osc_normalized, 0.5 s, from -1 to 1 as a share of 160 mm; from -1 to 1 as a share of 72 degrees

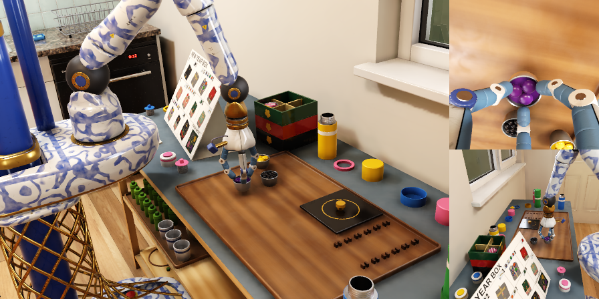R 379 -212 65, 0 -1 -100, 34 94 -1, 35, tips 0 -25 146, 23 13 147, -23 12 147. Base. Camera -187 -1277 725, 40 81 -43, 88 -47 -8

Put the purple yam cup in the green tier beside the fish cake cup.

[-0.001, 0.002, 0.064, 0.000, 0.000, 0.000, 0.71, 0.000, 0.000, 0.000, 0.000, 0.000, 0.000, 0.000, 0.000, 0.000, 0.000, 0.000, 0.000]
